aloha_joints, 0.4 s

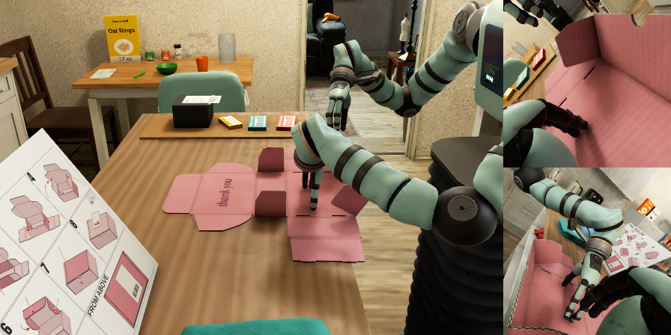R joints 19 34 -6 126 102 -95 12, 386 -132 973, 2 32 -95, 45 84 29, 47, tips 13 9 105, 18 69 105, 3 70 105. L joints 46 25 -36 89 97 -90 -16, 465 28 873, 1 -2 -100, 0 100 -2, 81, tips 13 7 103, 18 -88 105, 3 -90 105. Torso joints 271. Base. Camera 565 925 1363, 3 -90 -42, -100 -2 -2
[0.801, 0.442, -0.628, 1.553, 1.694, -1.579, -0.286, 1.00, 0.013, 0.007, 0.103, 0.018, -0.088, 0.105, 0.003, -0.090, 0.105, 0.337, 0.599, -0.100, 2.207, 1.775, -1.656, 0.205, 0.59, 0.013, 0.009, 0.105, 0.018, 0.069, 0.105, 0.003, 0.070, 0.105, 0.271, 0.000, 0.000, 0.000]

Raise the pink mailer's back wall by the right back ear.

[0.829, 0.437, -0.652, 1.569, 1.689, -1.600, -0.224, 1.00, 0.013, 0.009, 0.104, 0.018, -0.090, 0.104, 0.003, -0.083, 0.106, 0.484, 0.754, -0.143, 1.988, 2.007, -1.749, 0.387, 1.00, 0.013, -0.011, 0.104, 0.018, 0.086, 0.105, 0.003, 0.090, 0.105, 0.271, 0.000, 0.000, 0.000]
